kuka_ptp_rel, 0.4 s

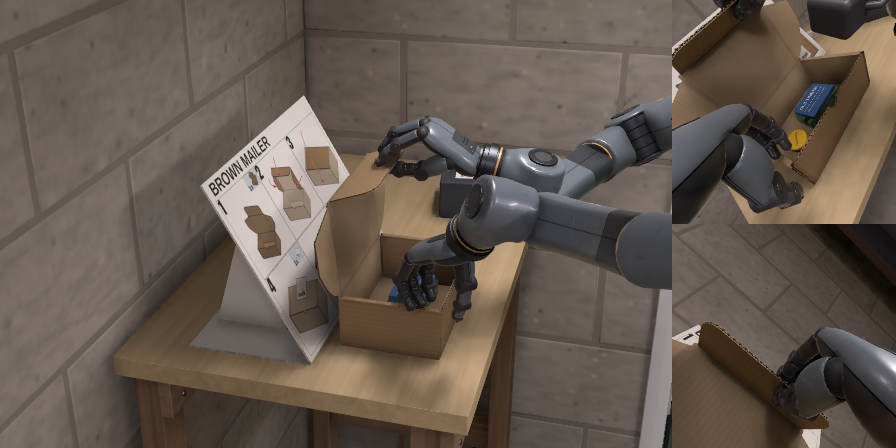R joints 38 45 -55 104 -47 -67 92, 673 -127 243, 89 -19 -42, 43 0 90, 0, tips 17 40 123, 24 54 124, 6 53 124, -13 51 121. L joints 75 60 -84 111 63 -39 39, 587 33 97, -1 -6 -100, -75 66 -4, 41, tips 17 -18 124, 26 -76 125, 6 -75 125, -15 -77 121. Torso joints 667. Base. Camera 598 1235 773, 10 -90 -42, -99 -10 -2

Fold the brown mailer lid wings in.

R: PTP_REL {A1 -2.05, A2 -0.82, A3 -2.10, A4 -3.74, A5 -9.16, A6 -0.50, A7 6.84}
R: SET_thumb({thumb_x -3.1, thumb_y -23.6, thumb_z 9.6})
R: SET_index({index_x 1.1, index_y 15.6, index_z 6.5})
R: SET_middle({middle_x 0.0, middle_y 8.3, middle_z 3.2})
R: SET_ring({ring_x 0.1, ring_y 6.2, ring_z 2.1})
L: GRIP(41.2)
L: SET_middle({middle_x 0.0, middle_y -1.0, middle_z -0.3})
